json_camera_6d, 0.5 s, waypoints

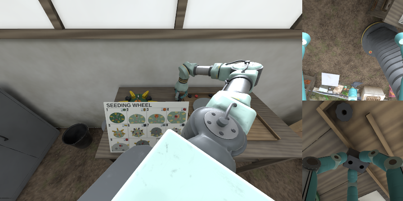R 216 -27 791, 1 69 72, 41 66 -63, 26, tips 0 -19 146, 19 10 146, -19 11 146. L -485 110 224, 0 69 72, 64 -55 53, 142, tips 0 82 147, 71 -41 147, -71 -41 147. Base. Head -50 46. Camera 1447, 0 -69 -72
{"right": {"position": [0.216, -0.027, 0.791], "rotation": [0.910, -0.303, 0.283, 0.415, 0.656, -0.631], "gripper": 0.026, "thumb": [0.000, -0.019, 0.146], "index": [0.019, 0.010, 0.146], "middle": [-0.019, 0.011, 0.146]}, "left": {"position": [-0.485, 0.110, 0.224], "rotation": [-0.766, -0.463, 0.446, 0.643, -0.551, 0.532], "gripper": 0.142, "thumb": [0.000, 0.082, 0.147], "index": [0.071, -0.041, 0.147], "middle": [-0.071, -0.041, 0.147]}, "base": [0.000, 0.000, 0.000], "head": [-0.873, 0.802]}

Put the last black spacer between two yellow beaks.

{"right": {"position": [0.017, -0.074, 0.820], "rotation": [0.993, -0.089, 0.076, 0.117, 0.708, -0.697], "gripper": 0.011, "thumb": [0.000, -0.015, 0.144], "index": [0.012, 0.008, 0.144], "middle": [-0.011, 0.008, 0.143]}, "left": {"position": [-0.486, 0.109, 0.225], "rotation": [-0.766, -0.462, 0.447, 0.643, -0.552, 0.531], "gripper": 0.142, "thumb": [0.000, 0.082, 0.147], "index": [0.071, -0.041, 0.147], "middle": [-0.071, -0.041, 0.147]}, "base": [0.000, 0.000, 0.000], "head": [-0.873, 0.802]}
